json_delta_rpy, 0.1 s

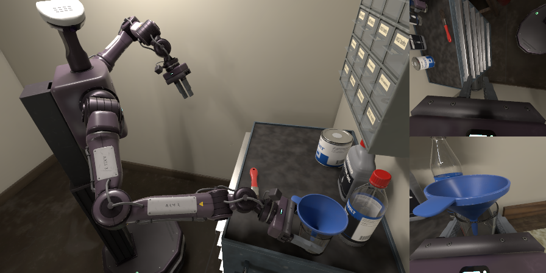R 492 -748 58, 61 -76 -23, -78 -63 1, 76. L 415 -97 244, 25 -37 -90, -50 74 -45, 24. Camera 117 -932 636, 32 75 -57, 89 -45 -9

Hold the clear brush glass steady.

{"right": {"position": {"x": 0.1, "y": -0.4, "z": -0.9}, "grip": 0.60}}
